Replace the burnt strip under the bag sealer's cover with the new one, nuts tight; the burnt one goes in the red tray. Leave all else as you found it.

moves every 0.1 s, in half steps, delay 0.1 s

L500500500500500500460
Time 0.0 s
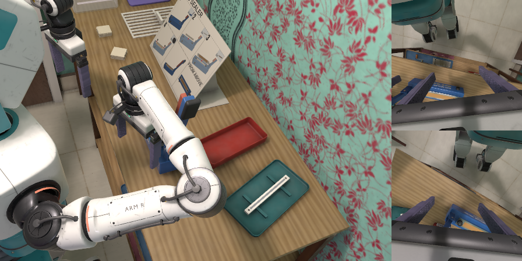C550 R481708405500600500430500571128e519653341 L428696454500600500429500571128e361641485

R501500490 L497504508498492502460
R502500472 L495508518498480504460
R504500452 L491512531496468506500
R505500436 L486516543492456505460
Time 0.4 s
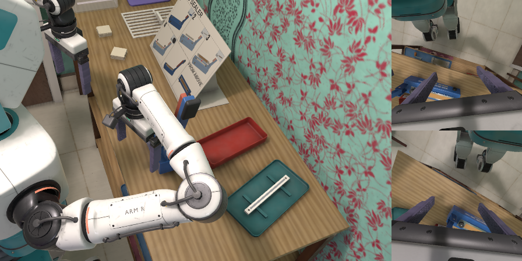C550 R481709400500600500429500571128e519653338 L427697457498600498422500563105e360642486

R505500436 L484520551490446505460
R505500444 L483522555488444505467e467520507
R503500458 L485522555488444505500
R504500476 L486520553488444503500
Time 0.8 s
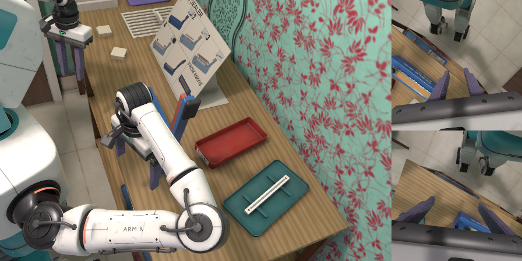C550 R482709387500600501430499571128e520656325 L424702468497599488404500527043e354647488

R501500490 L483522555488444501500
R500500496 L483522555488442501500
L486522553488442499500
R500500500 L486522553488444497500e454524496
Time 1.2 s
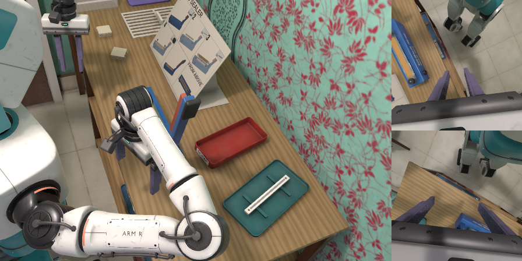C550 R482709385500600501429500571128e520657322 L421707480504597478401500483043e346654489

L485522555488444495500
L485520555489444493500
L486520551491448493500
L486518543493456493500
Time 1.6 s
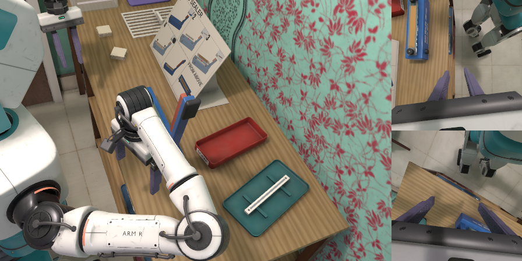C550 R482709385500600500429500571128e520657322 L417711492519594473418500443043e335660489

L491512531494468496500
L496506520496480498500
L497502510500490498500
hold
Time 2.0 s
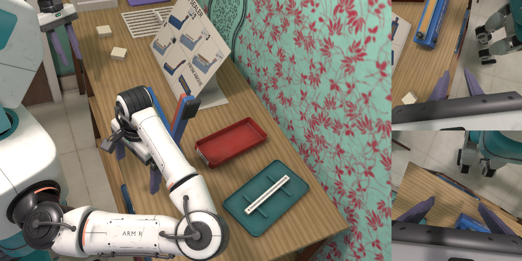C550 R482709385500600500430500571128e520657322 L416714498527593474432499427043e329665487

L500500500500500500500
hold
hold
B501500495
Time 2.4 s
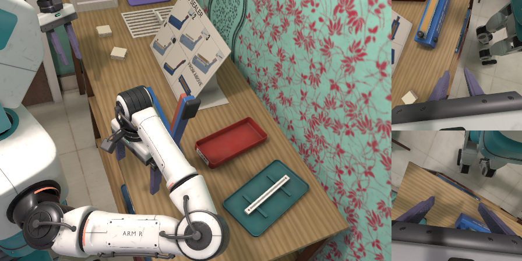C550 R482709385500600500430500571128e520657322 L416714499528593474432500426043e329665487

B503500483
B506500468
R502500498 L504500498 B509500453
B511499442
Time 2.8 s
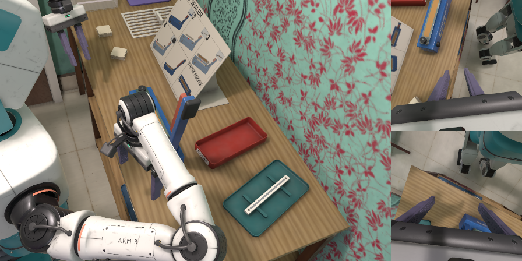C550 R485708380500600500435500576128e518657317 L426714498526593473427500431043e336665491

B512499435
L502500500 B513499433
L502500500 B513499435
B511500440
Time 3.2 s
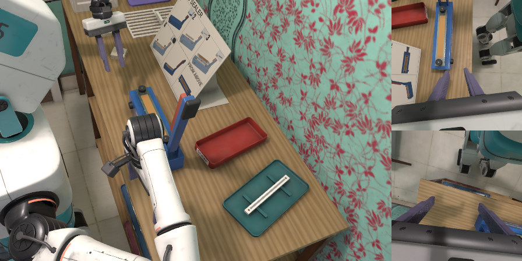C550 R490708365500600500451500587128e510657297 L456714493520593468415500447043e365665504

B509500450
R498500500 B507500463
L498500502 B504500479
L498500502
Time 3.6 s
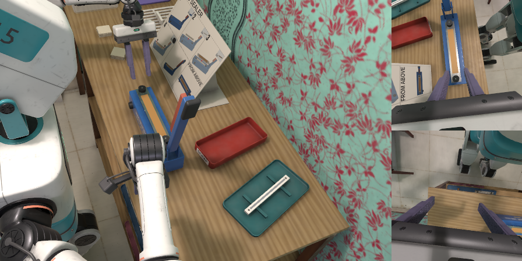C550 R492709355500600500464500593128e501657283 L476714485515593466409499459043e391665509

R498500502 L496498502
hold
R502500500 L500500500
hold
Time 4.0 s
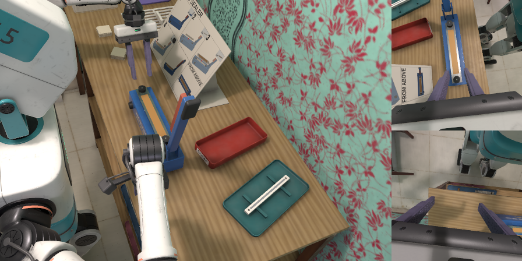C550 R491709355500600500464500593128e501657282 L476714485515593466408500460043e392665510

hold
L499520510
L499542518
L496564526
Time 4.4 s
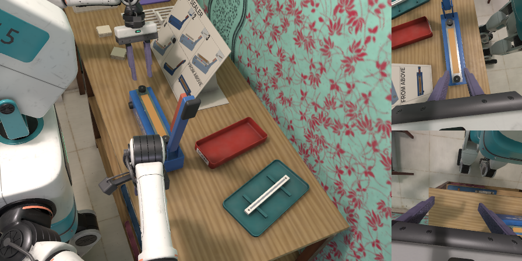C550 R492709355500600500464500593128e501657282 L476717487515593466408500460043e392666510

L496572528500502500493
L497564518
L500548506500500498489
L500532502
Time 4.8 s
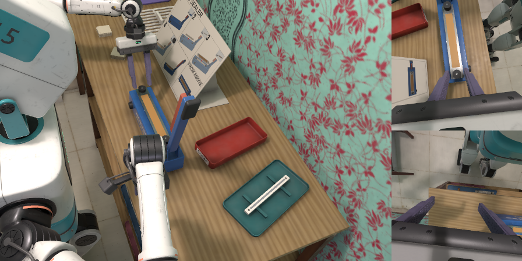C550 R492709355500600500464500593128e501657282 L475731491515593465408500461043e390670511

L500520500
L506510502
L512504501
L515500485
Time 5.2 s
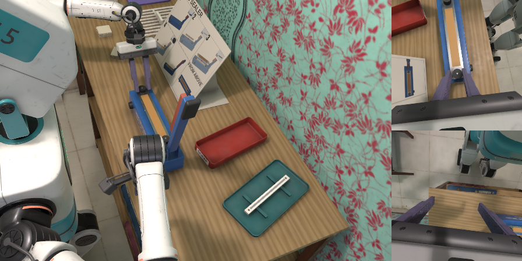C550 R492709355500600500464500593128e501657282 L476735492515593465408500461032e390672511

L518498471
L506498472
L489498487
L474498526e474500498
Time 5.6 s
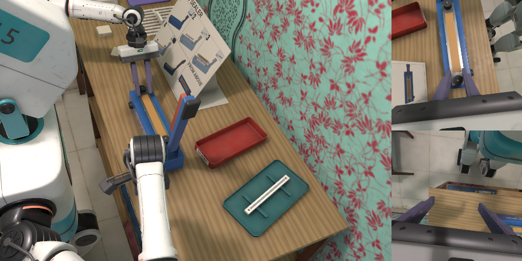C550 R492709355500600500464500593128e501657282 L477735487515593465408500461032e392671511

L471498558e476500498
L484500549e492502499
L508500521e516496501
L526500476502500502500
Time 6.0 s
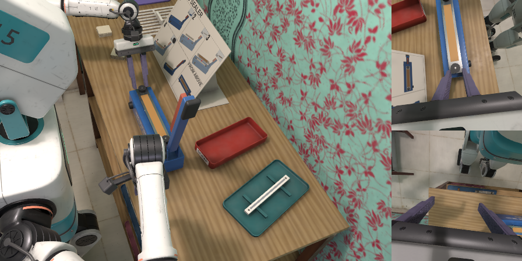C550 R492708355500600500464500593128e501657282 L473735496516592465408501460032e388672511

L529500442
L516500451
L494500481
L474498526
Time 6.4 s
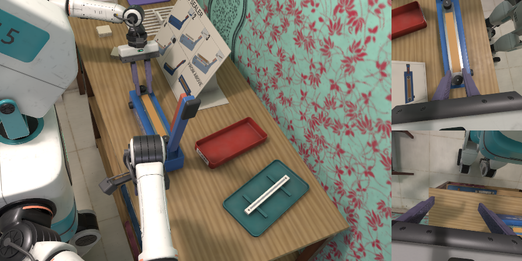C550 R492709355500600500464500593128e501657282 L477735487514593466408500461032e392670511

L469498558
L484500549
L508502519
L528500474
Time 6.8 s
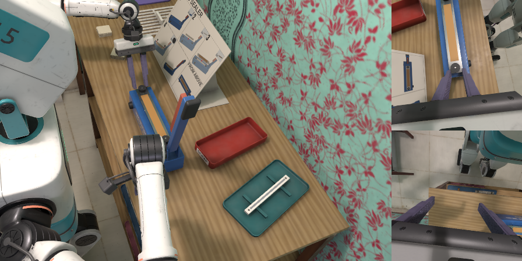C550 R492708355500600500464500593128e501657282 L473734496515593465408500460032e388672511

L531500442
L516498451
L492498481
L472500526
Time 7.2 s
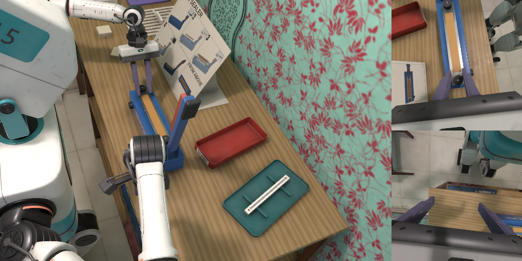C550 R492709355500600500464500593128e501657282 L477734487514593466408500461032e392671511

L469500558e472502498
L484502549e492498499
L508500519e516496501
L528500476e528488500
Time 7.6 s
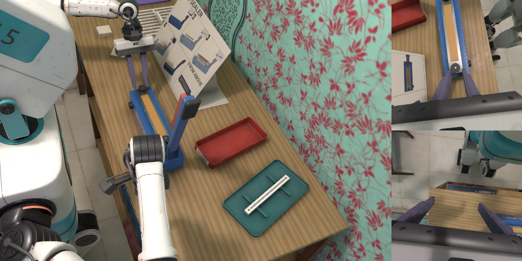C550 R492708355500600500464500593128e501657282 L473734496515593465408500460032e388672511

L529500444
L516500451
L494500479
L474500526
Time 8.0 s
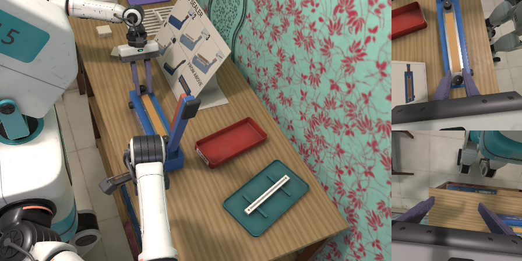C550 R492709355500600500464500593128e501657282 L477735487515593466408500461032e392670511

L469498558
L484500549
L508502519
L528500474
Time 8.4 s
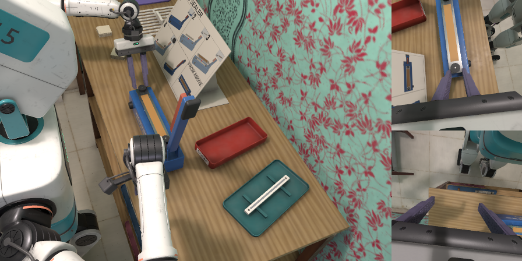C550 R492708355500600500464500593128e501657282 L473734496515593465408500460032e388672511

L531500444
L514498453
L492498481
L474500524e470506500
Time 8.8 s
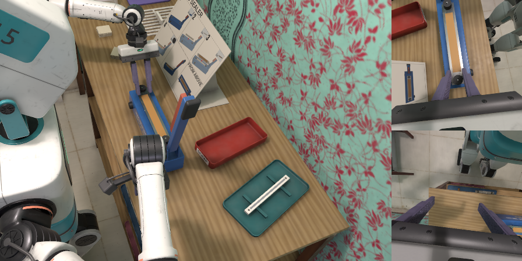C550 R492709355500600500464500593128e501657282 L477734487515593466408500461032e392671511

L471500558e474506500
L484500549e492500499
L506502521
L528498476
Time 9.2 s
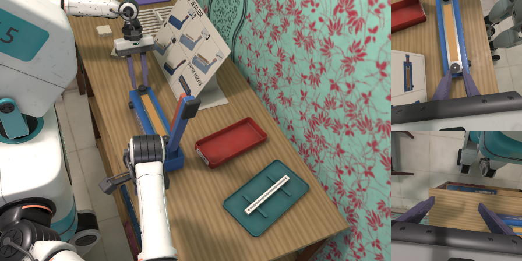C550 R492709355500600500464500593128e501657282 L473734496515593465408500460032e388672511

L531500442
L516500451
L491500483
L472498526
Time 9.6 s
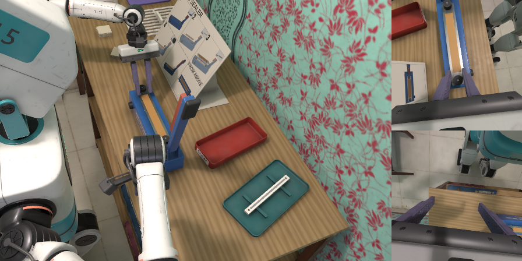C550 R492709355500600500464500593128e501657282 L477734487514593466408500461032e392670511

L471498556
L486502547
L508502521
L521500492
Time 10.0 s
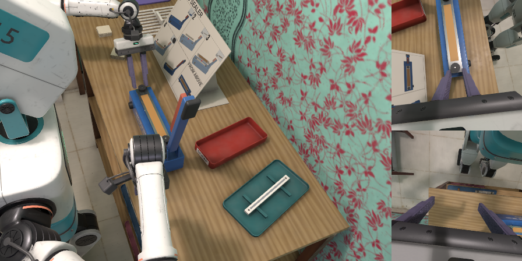C550 R492708355500600500464500593128e501657282 L473734496515593466408500460032e388672511

L518500473
L510500477
L499500490
L496500498
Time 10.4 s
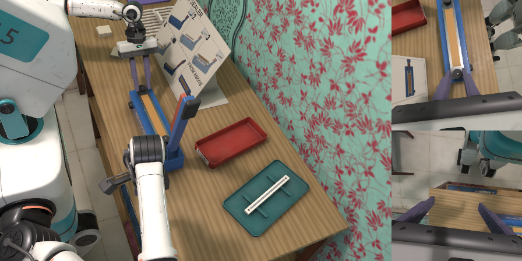C550 R492709355500600500464500593128e501657282 L476734491515593466408500461032e391671511

hold
hold
L500500500500500500469
hold
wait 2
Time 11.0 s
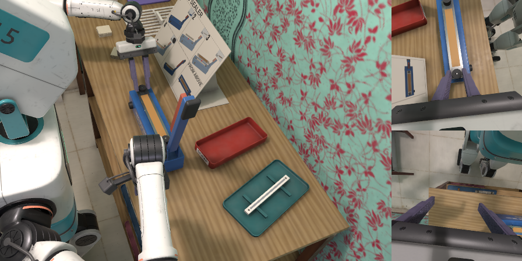C550 R492709355500600500464500593128e501657282 L475734491515593466408500460032e390671511

hold
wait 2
L500498500
L500496500
L500496500
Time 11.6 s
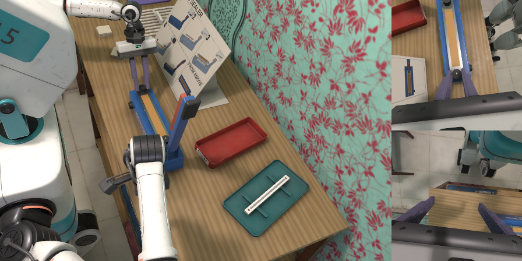C550 R492709355500600500464500593128e501657282 L475734491515593466408500460027e390671511

hold
hold
L500480500e500486498
L500464504e500484498
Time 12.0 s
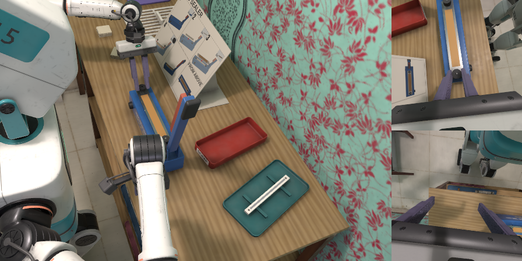C550 R492709355500600500464500593128e501657282 L475733491515593466408500460027e390671511

L501466532
L505482563
L506514573
L505548565
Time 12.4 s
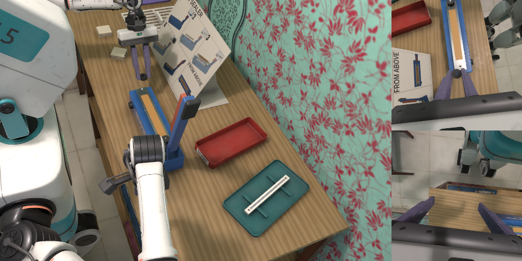C550 R492709355500600500464500593128e501657282 L476727500515593465408500460027e391669510

L503574540
L501588516
L500586504
L500572500
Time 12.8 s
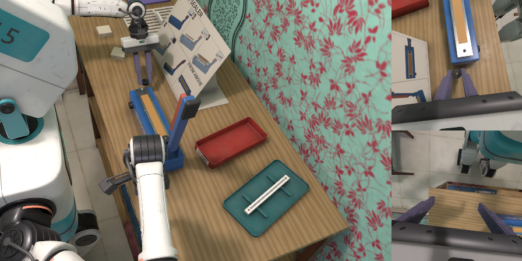C550 R492709355500600500464500593128e501657282 L476744508514593465408500461027e394672511

L500550500e506506500
L500532500e504502500
L502520500e504504500
L500516500e504504500
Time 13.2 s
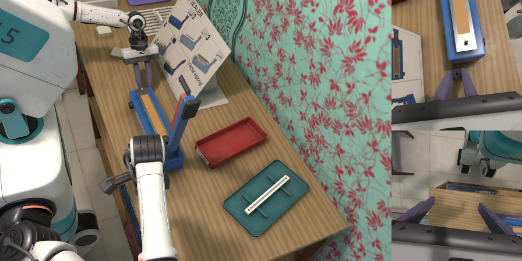C550 R492709355500600500464500593128e501657282 L476754508515593466408500460026e396674511

Le502500500
hold
hold
hold
L500500500500500500512
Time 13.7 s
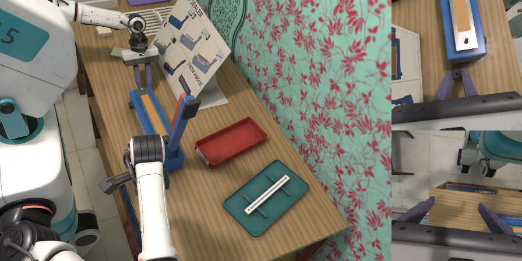C550 R492709355500600500464500593128e501657282 L476756508515593466408500460026e396675511

hold
hold
hold
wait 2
L500488500
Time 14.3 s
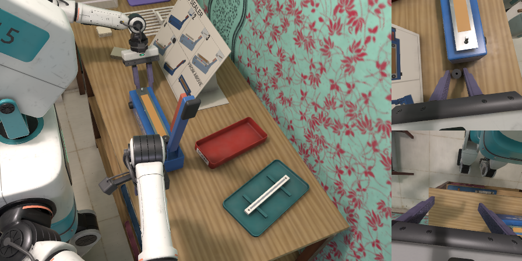C550 R492709355500600500464500593128e501657282 L476755508515593466408500460038e396675511

L500466500
L500438500
L500416498
L503404486
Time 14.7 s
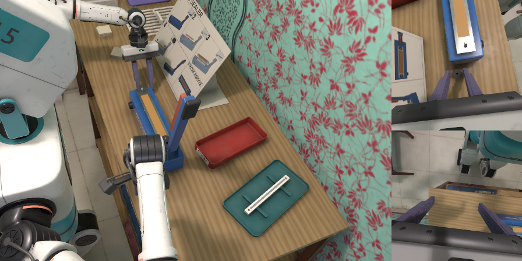C550 R492709355500600500464500593128e501657282 L476748508515593466408501460038e395673511

L511406467
L519426443498500502504e508470495
L527456418
L530478402500500500500
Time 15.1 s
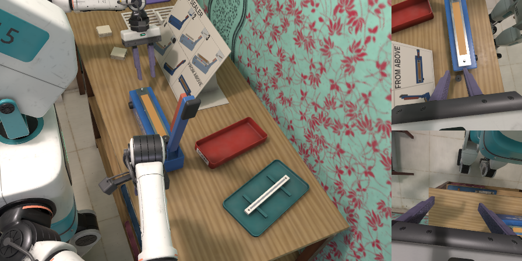C550 R492709355500600500464500593128e501657282 L479729501515593466408500460038e394668510

L531492398
L533496398
L533498396
L533498396e549474488
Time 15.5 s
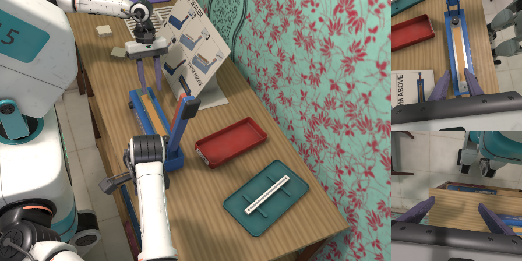C550 R492708355500600500464500593128e501657282 L485726479515593466408500460042e401665509

L533498398e553470484
L533498398e558474481
L533500396e564478475
L530498402e562480473
